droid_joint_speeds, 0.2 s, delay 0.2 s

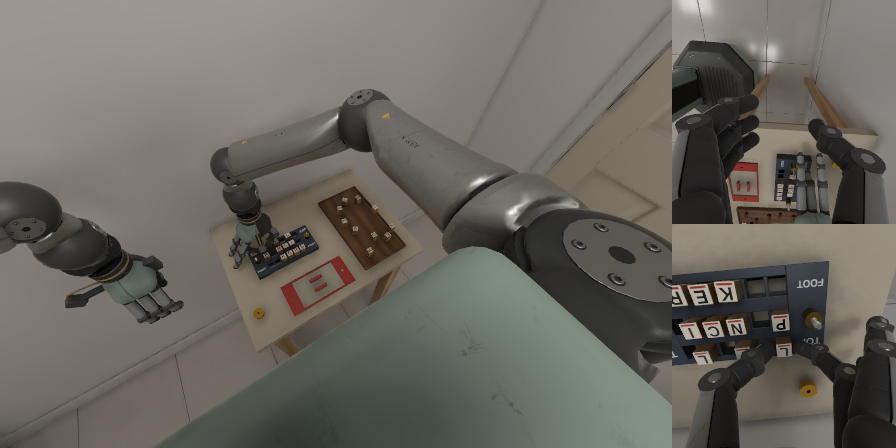R joints 83 13 -107 78 -68 -2 66, 543 -35 840, -1 5 -100, 0 100 5, 19, tips 0 -19 145, 23 87 141, 0 18 146, -23 86 142. L joints 103 41 -115 114 -71 2 -18, 471 201 948, 0 0 -100, 100 0 0, 52, tips 0 35 145, 23 -34 147, 0 -34 147, -23 -34 147. Torso joints 785. Base. Head -31 56. Camera 117 -36 1500, 48 -29 -83, -52 -85 0

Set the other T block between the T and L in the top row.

[0.14, 0.09, 0.10, 0.17, -0.15, 0.05, 0.07, 0.84, 0.000, 0.000, 0.000, 0.000, 0.034, -0.026, 0.000, 0.000, 0.000, 0.000, 0.007, -0.003, 0.00, 0.00, 0.00, 0.00, 0.00, 0.00, 0.00, 0.59, 0.000, 0.000, 0.000, 0.000, 0.000, 0.000, 0.000, 0.000, 0.000, 0.000, 0.000, 0.000, 0.000, 0.000, 0.000, 0.00, 0.00, 0.00]
